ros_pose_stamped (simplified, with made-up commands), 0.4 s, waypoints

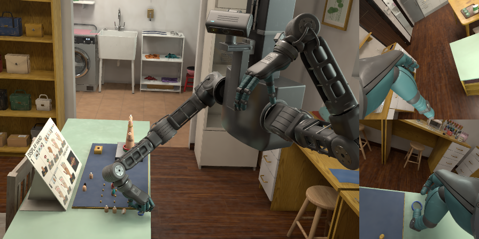R 439 -117 19, -14 -15 -98, -72 70 0, 24, tips 17 20 106, 17 74 108, 6 44 74, -10 40 66. L 338 408 672, 0 0 -100, -100 0 0, 96, tips 15 12 123, 21 -106 124, 4 -106 125, -13 -107 122. Base. Camera 980 1189 980, -44 -83 -35, -89 45 7
right_pose: {position: {x: 0.4393, y: -0.1169, z: 0.0189}, orientation: {x: 0.386, y: -0.917, z: 0.041, w: 0.096}}
right_gripper: {position: 0.0239}
right_thumb: {thumb_x: 0.0166, thumb_y: 0.0200, thumb_z: 0.1064}
right_index: {index_x: 0.0168, index_y: 0.0738, index_z: 0.1075}
right_middle: {middle_x: 0.0062, middle_y: 0.0440, middle_z: 0.0738}
right_ring: {ring_x: -0.0098, ring_y: 0.0398, ring_z: 0.0658}
left_pose: {position: {x: 0.3377, y: 0.4078, z: 0.6721}, orientation: {x: -0.707, y: 0.707, z: 0.000, w: 0.000}}
left_gripper: {position: 0.0960}
left_thumb: {thumb_x: 0.0150, thumb_y: 0.0120, thumb_z: 0.1231}
left_index: {index_x: 0.0211, index_y: -0.1057, index_z: 0.1242}
left_middle: {middle_x: 0.0040, middle_y: -0.1062, middle_z: 0.1253}
left_ring: {ring_x: -0.0126, ring_y: -0.1069, ring_z: 0.1215}
base: {forward: 0.0000, left: 0.0000, turn_left: 0.000}

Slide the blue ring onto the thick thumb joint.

right_pose: {position: {x: 0.4390, y: -0.1168, z: 0.0189}, orientation: {x: 0.385, y: -0.917, z: 0.041, w: 0.096}}
right_gripper: {position: 0.0240}
right_thumb: {thumb_x: 0.0163, thumb_y: 0.0197, thumb_z: 0.1062}
right_middle: {middle_x: 0.0062, middle_y: 0.0440, middle_z: 0.0739}
right_ring: {ring_x: -0.0099, ring_y: 0.0398, ring_z: 0.0658}
left_pose: {position: {x: 0.3379, y: 0.4080, z: 0.6720}, orientation: {x: -0.707, y: 0.707, z: 0.000, w: 0.000}}
base: {forward: 0.0000, left: -0.0001, turn_left: 0.000}
